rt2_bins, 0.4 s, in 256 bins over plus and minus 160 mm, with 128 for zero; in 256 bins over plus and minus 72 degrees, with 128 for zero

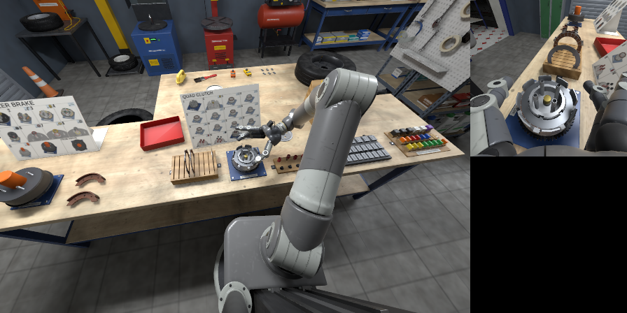R 492 71 125, -37 87 -34, 92 39 -1, 135, tips 0 -80 176, 30 124 157, 0 78 178, -30 121 160. Camera 13 153 745, 58 -2 -82, -4 -100 0

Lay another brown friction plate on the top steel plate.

0 122 159 158 103 121 127 4 128 125 128 128 128 128 128 130 128 128 129 127
